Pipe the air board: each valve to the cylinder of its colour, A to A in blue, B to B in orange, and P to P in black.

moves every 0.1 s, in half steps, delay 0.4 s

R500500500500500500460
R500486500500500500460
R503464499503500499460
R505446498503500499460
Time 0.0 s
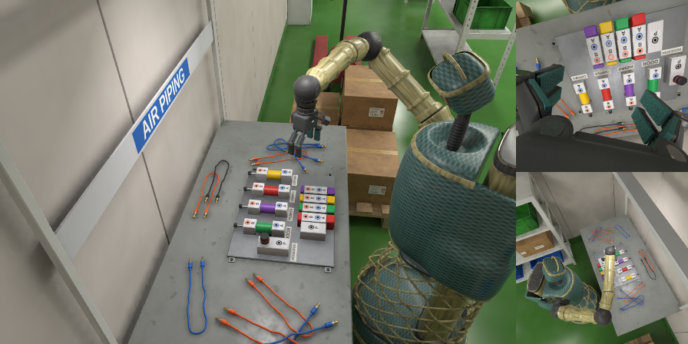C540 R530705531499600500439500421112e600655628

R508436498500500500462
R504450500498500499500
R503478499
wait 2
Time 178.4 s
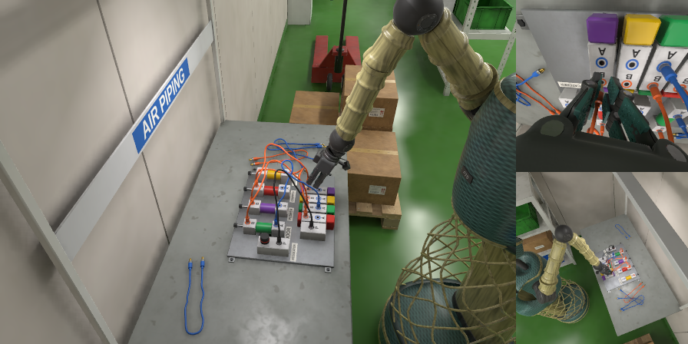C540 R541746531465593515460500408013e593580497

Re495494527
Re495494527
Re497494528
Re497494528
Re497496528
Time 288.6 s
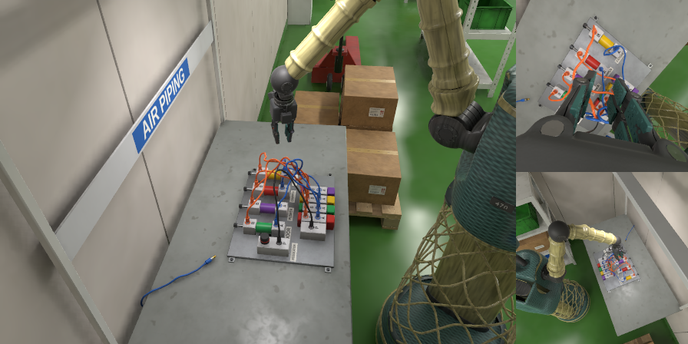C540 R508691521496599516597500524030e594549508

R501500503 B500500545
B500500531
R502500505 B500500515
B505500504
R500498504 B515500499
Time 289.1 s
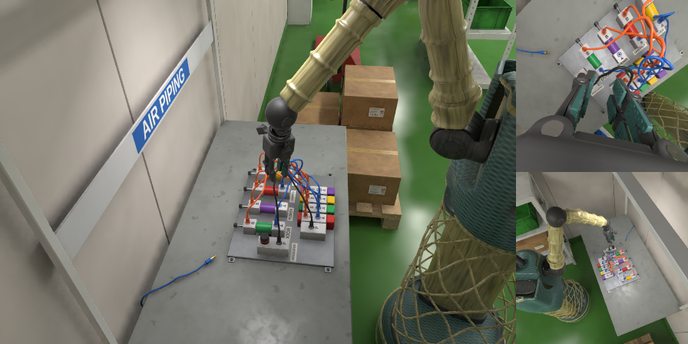C540 R504691478493599515589500545030e591549487

B527500499
R498502492 B538500500
B548500500
B555500500
B560500500
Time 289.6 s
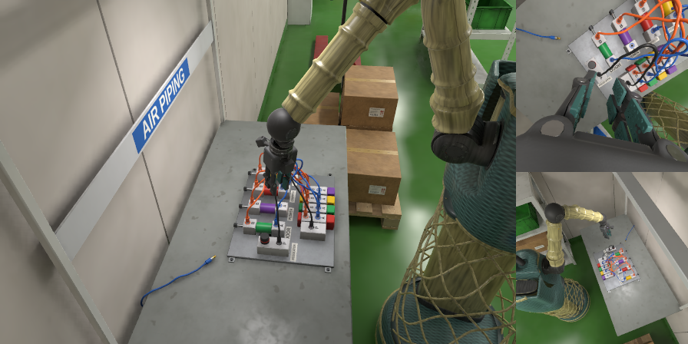C540 R503691466492599514586500550030e589549479

B562500500
B560500500
B556500500
B550500500
B540500500
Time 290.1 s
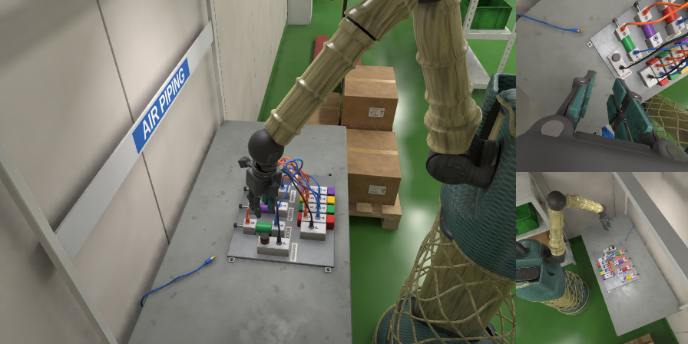C540 R491691441492599514586500550030e577549454

B529500500
B517500500
B505500498
B500500489
B499500476
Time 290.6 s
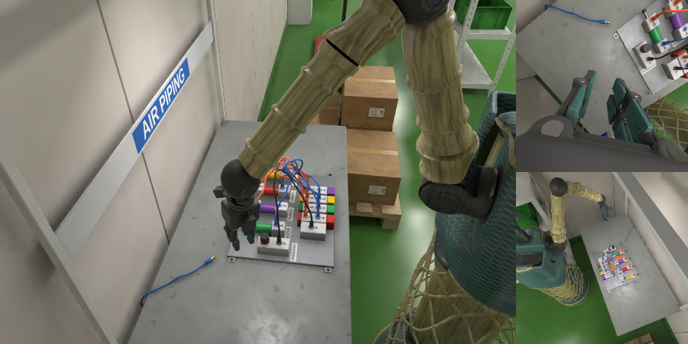C540 R477691413492599515586499550030e563549426

R501500503 B499500462
B500500451
R500500504 B500500442
B499500434
R504498502500502500500 B499500429
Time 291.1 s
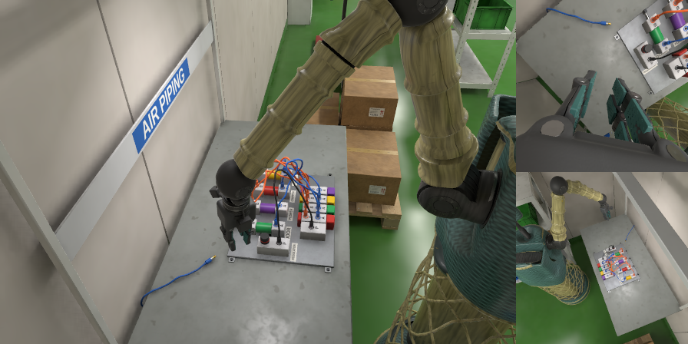C540 R476691421492599515589500546030e563549432

R504498502 B500500427
B500500427
B500500430
B499500436
B499500444
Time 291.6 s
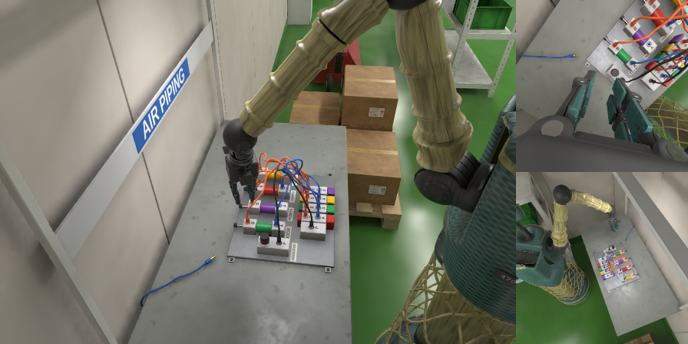C540 R481691469497599516598500522030e569549459

B500500454
R498498495 B500500465
B500500478
hold
R500500496500498500500
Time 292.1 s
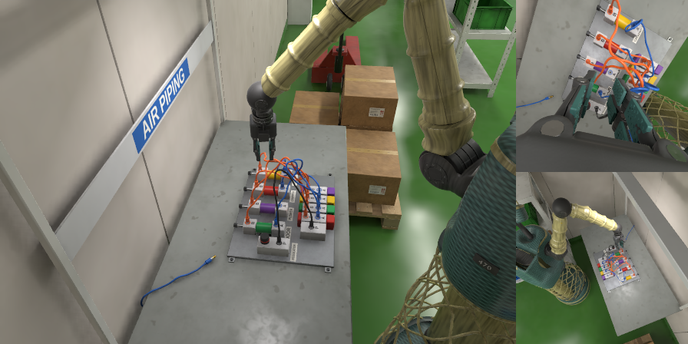C540 R497691510500599516600500500030e578549478

R498500495
hold
hold
hold
R489508487506508492500e457510448
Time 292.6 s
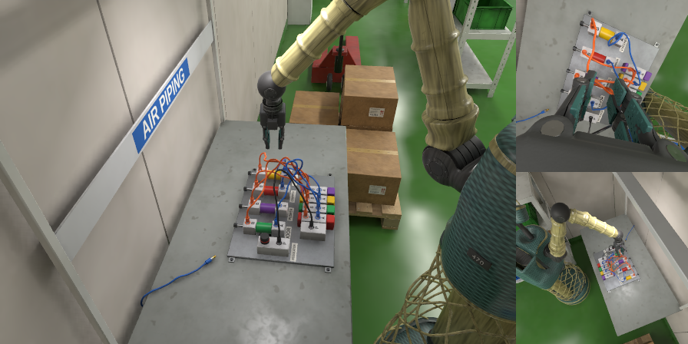C540 R503691522501599516600500493030e582549485

R474520473512516486500e414524398
R451534451516520483500e392540384
R439544440516520483500e387556393
R433554438516518483500e387570397
R432558432516518483500
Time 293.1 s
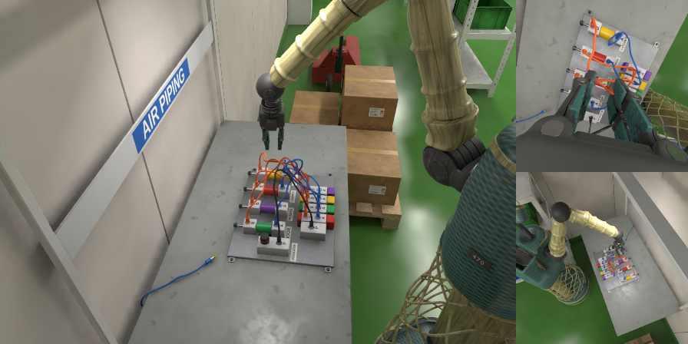C540 R501692520506598519599496489030e573551474

R428560426517520484500
R428562423521520486500
R431564425524518485500
R435566427524518485500
R436566428525520486500e430626418
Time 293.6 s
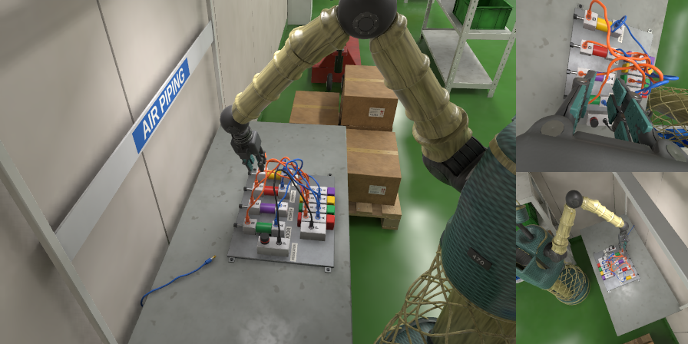C540 R485704505525592529594484471030e548566451

R439566427525520486500e437634422
R439566427527518487500
R440564425532518487500
R440566425534518486500e450650476
R440570425536518487500e446642521
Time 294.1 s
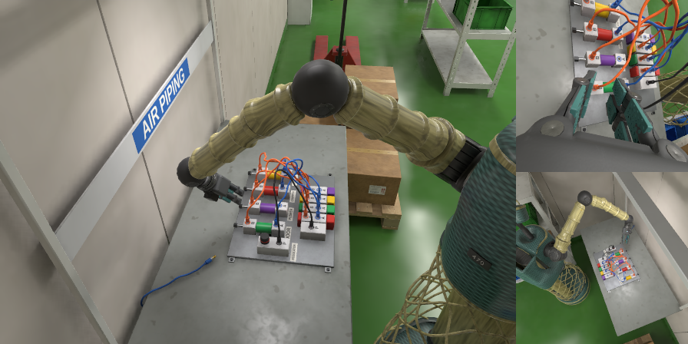C540 R466722484544579542584480450030e524598426

R446566435535516489500e450642535
R456560452534514491500e466650521
R470554466529510493500
R486550484519506494500
R497536496511504497500
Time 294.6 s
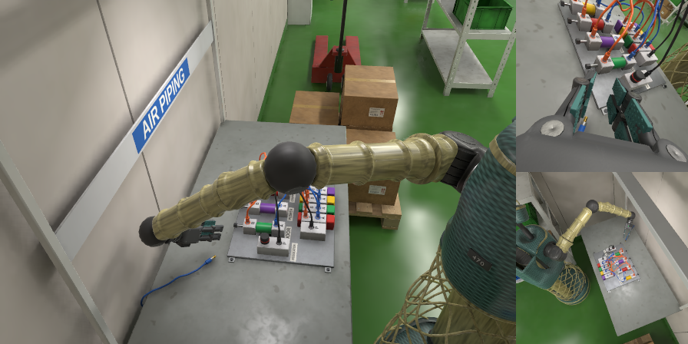C540 R448741462562557554571488431030e509639417

R501516503
hold
hold
hold
hold
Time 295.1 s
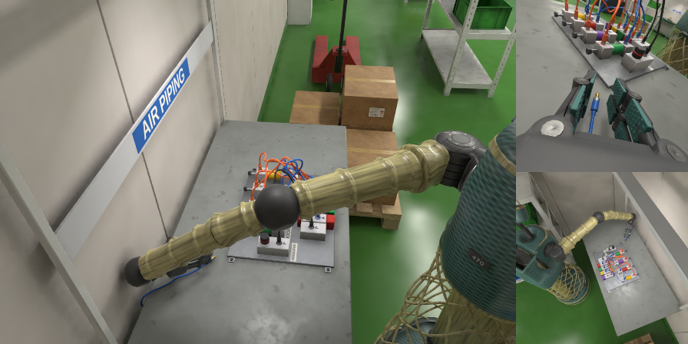C540 R441756454571539559564500423030e504672421

R499498502
R498498504
hold
hold
hold
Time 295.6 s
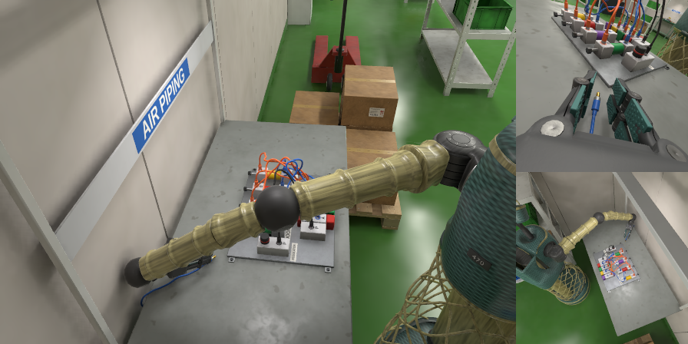C540 R441756454571539559564500423030e504672421

R504518497504500497500
R506536497505500496500
R505538498505500496500
R503524499
R502514501
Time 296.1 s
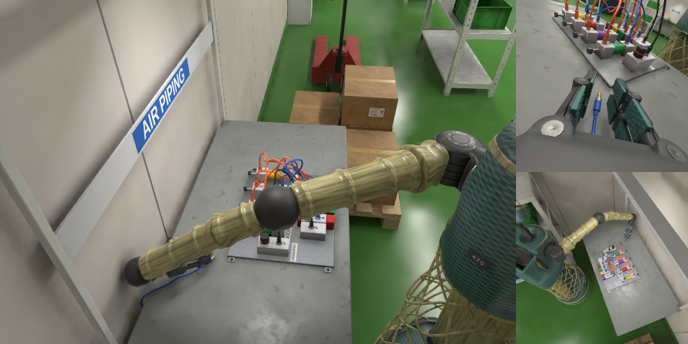C540 R441757455571539559564500423030e503673422

R502508501499500502470
hold
hold
hold
hold
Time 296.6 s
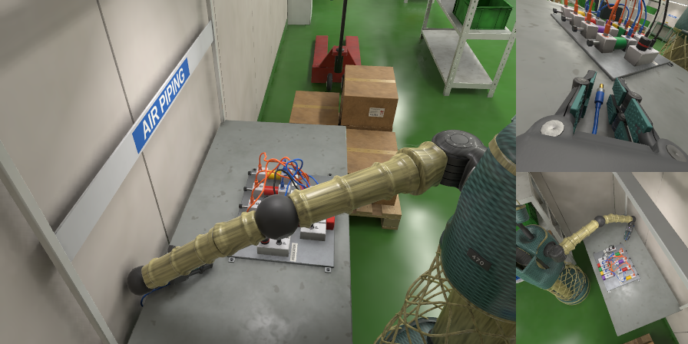C540 R442764454572535560564501423030e504682423

Re497494510
Re493488521
Re492486528
Re492488528
R500506500e493490530
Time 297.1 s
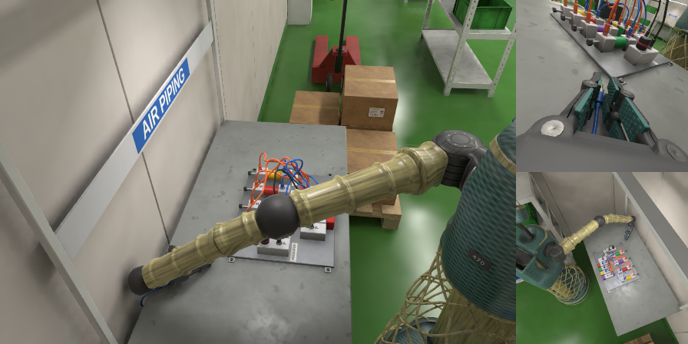C540 R442764454572536560564501423013e504682423

Re494492528
Re493494530
R500500500498502504500e491484529
R501482498501508512500
R504466497507516522500
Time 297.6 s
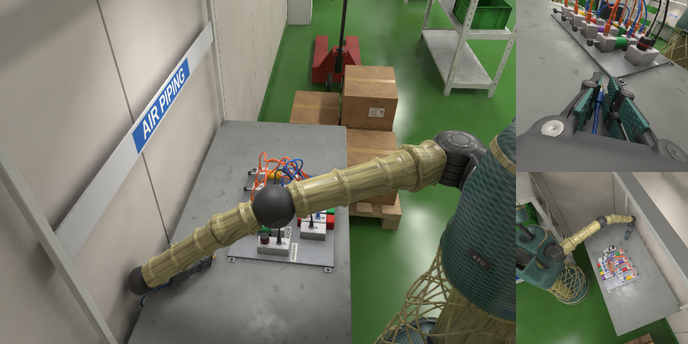C540 R442764454571535560564501423013e501679430

R505456498510522532500
R508458502511526540500
R512458504512530545500
R518458505513532548500
R522454505514532550500
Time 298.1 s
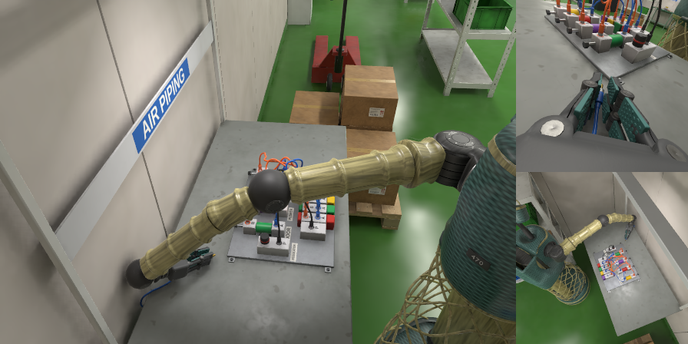C540 R442759454571544554555514417013e500665436

R529450509514534550500
R537446511515534549500
R544442514515534549500
R552436516516534547500
R563428518517534545500
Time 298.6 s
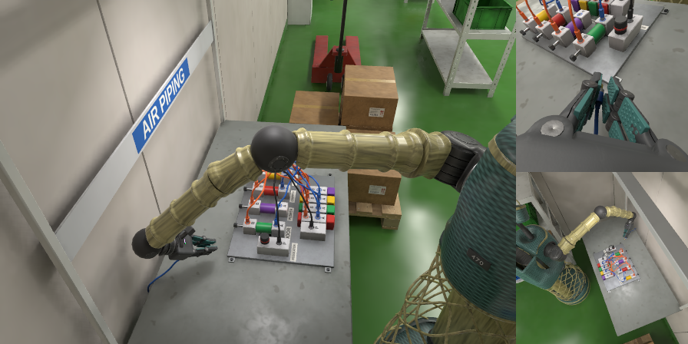C540 R446748456562566543520540410013e503638438

R574420519516532542500
R583416519515530540500
R588414522513528536500
R590416523513528532500e610402463
R592418524512528529500
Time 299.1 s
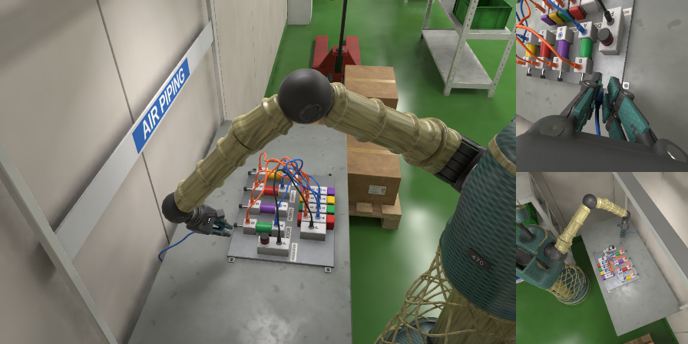C540 R461732461540584537469550419013e520601434

R592422526512526529500
R594428532513528532500
R590438539515534535500
R578462550515538535500
R559492560515542535500
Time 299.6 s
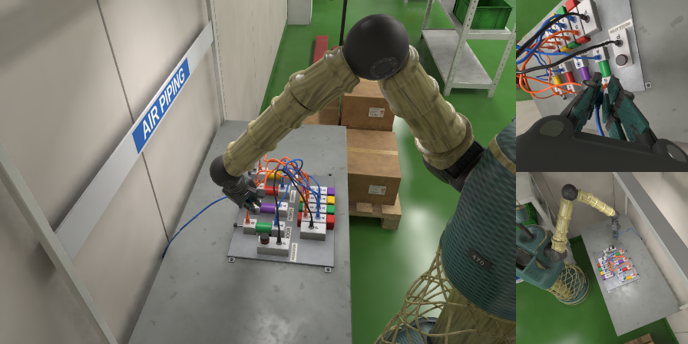C540 R486709468521590538433542438013e550572423

R533528570514544534500
R513560575512544533500
R497584573508540527500
R489600569503536520500
R487612559500530513500
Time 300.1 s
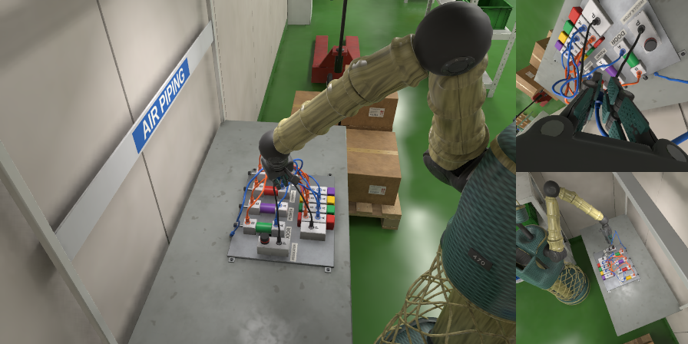C540 R507699481504589545406519472013e575563408

R489618546498522508500
R493614535495516504500
R497604523496512503500
R501582516497506501500
R502554510
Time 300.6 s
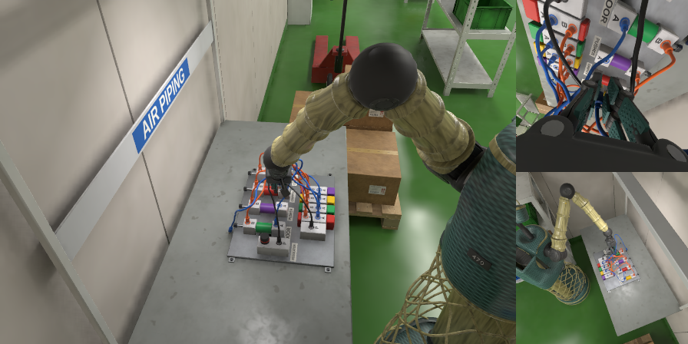C540 R506725500503588548400500507013e550579408

R503524504
R502506501
hold
hold
hold
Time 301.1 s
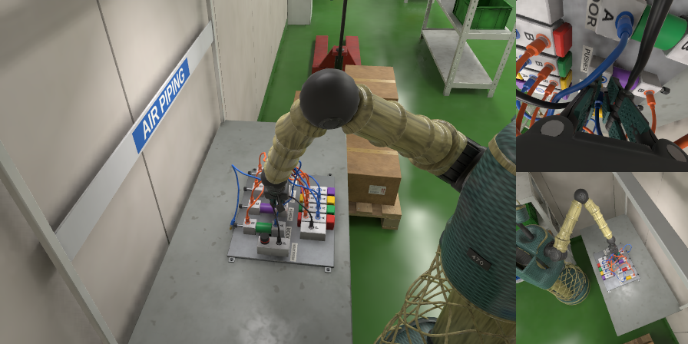C540 R506747505506589545401499515013e530595418

hold
hold
R501500498
hold
hold
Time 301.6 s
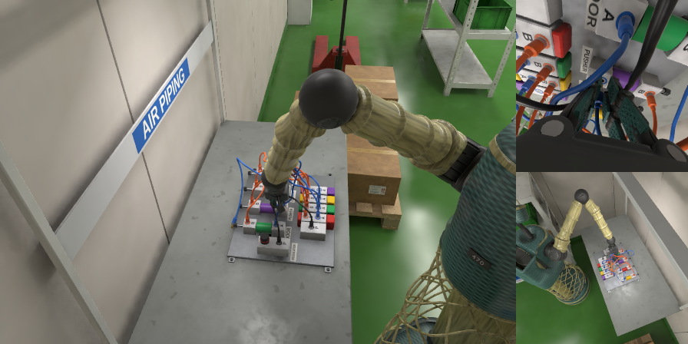C540 R506747505506589545401499515013e529595419

hold
R500504500
R500510500
R500512500
R500514500499500502500
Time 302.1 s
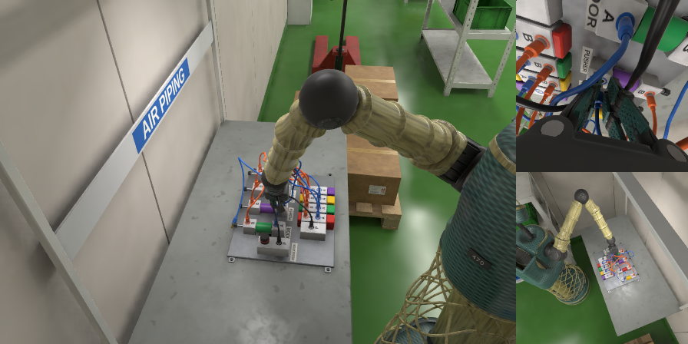C540 R506747505506589545401499515013e529595419

R502516501497500501500
R502518501497500501500
R502524501497500501500
R502530501495500502500
R502530501493500501500
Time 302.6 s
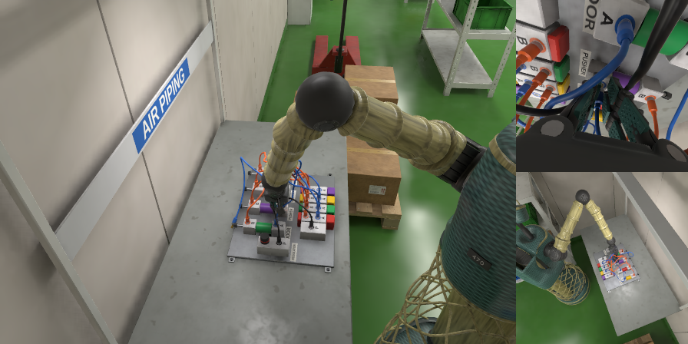C540 R506750505505589545401499515013e527597421

R503534504491500500500
R501528503
R502526501
R500514500496500498500
R500502500501500498500
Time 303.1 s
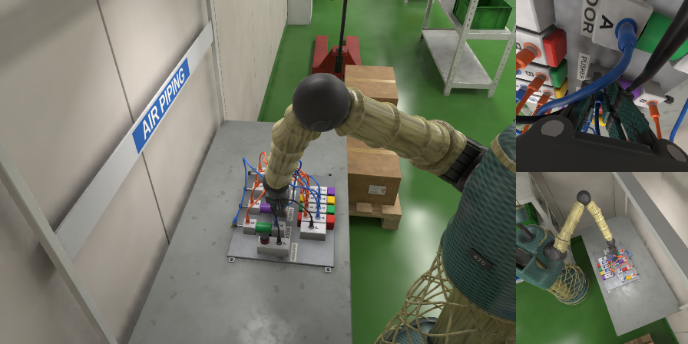C540 R506753505504590544401498515013e525599422

R501498498
R501494498502500501500
hold
R501492498
hold
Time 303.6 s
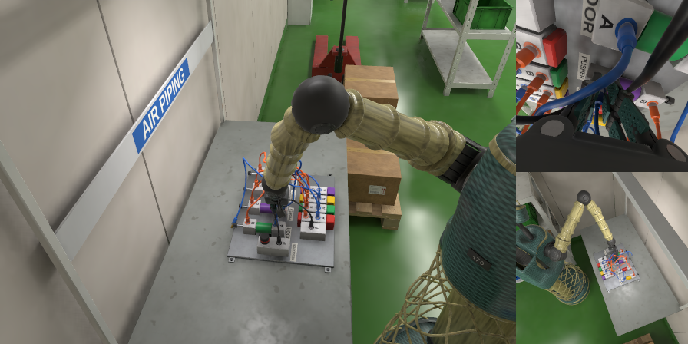C540 R506753505506589545401499515013e526599420

hold
R501492498503500499517
hold
hold
hold
R499494497
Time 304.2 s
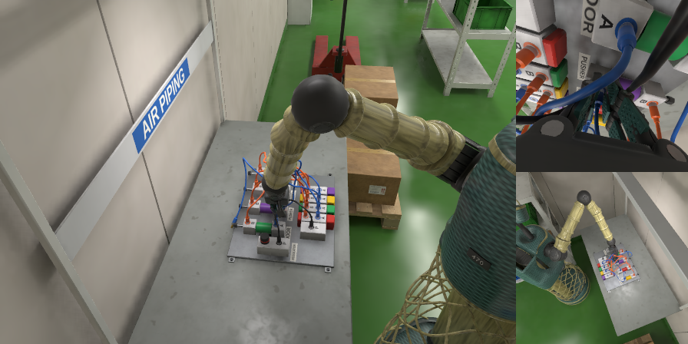C540 R506753505506589545401499515013e526599421

R498478495
R501456489500498500500e532464492
R501432485e549448485
R501410480502496501500e567438472
R503398477503492499500
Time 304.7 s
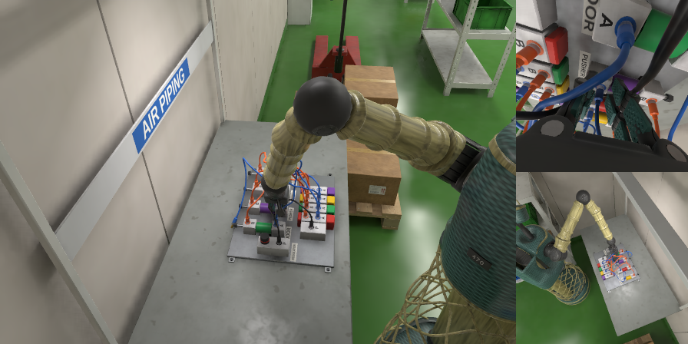C540 R505751505506589546401499515028e526599419

R505394469505488496500
R506394463504482493500
R508400455503474490500
R508406446501468485500
R506410442499474484500e600448483
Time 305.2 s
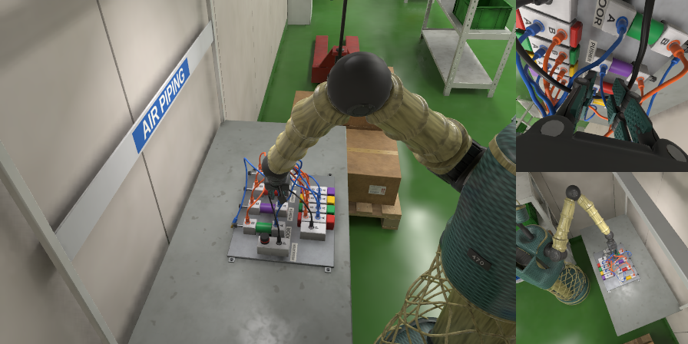C540 R506729500504588547400499510029e542584413

R500414444e591446508
R497424455499498497500e575448524
R497438471e557456533
R497460485e535470528
R497484494
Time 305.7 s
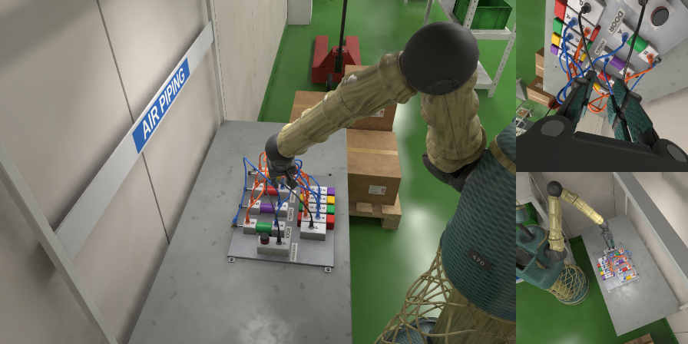C540 R508701486502587549401509487030e570569403

hold
hold
hold
R501498498 B500500499
R498498495500498500500 B499500496
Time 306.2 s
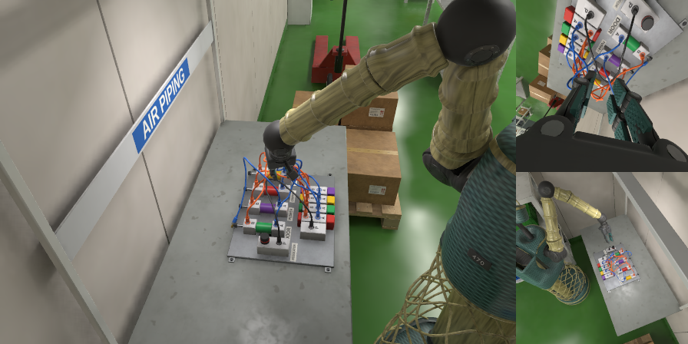C540 R507690480502587549401510487030e584559408

R497500494 B499500494
B499500495
R499500497
R498500495
R498498492500498500500
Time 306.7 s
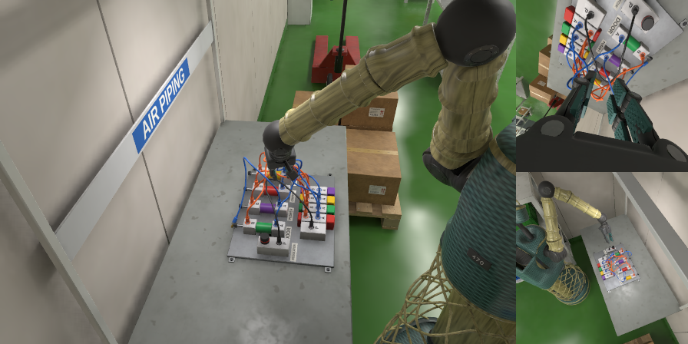C540 R507690481502587549401510487030e584559408

R498498492
hold
hold
hold
Re500494509
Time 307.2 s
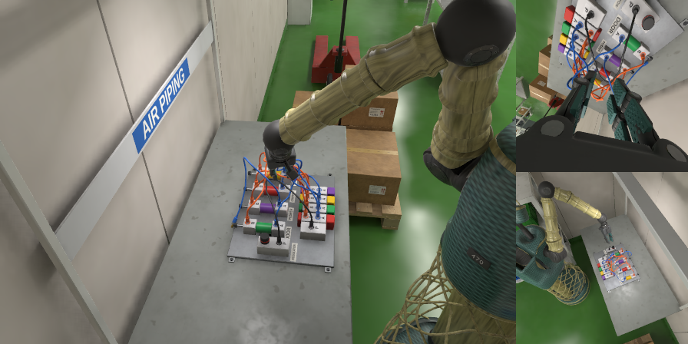C540 R507690481502587549401510486030e584560409

Re501486528
Re501480541
Re500484534
hold
hold
hold
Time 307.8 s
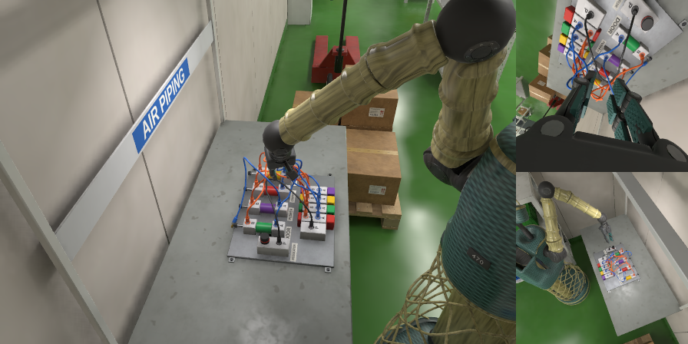C540 R507690480502587549401510486030e584558411

B497500495
B491500483
B482501467
R506498506 B474501452
B469502442
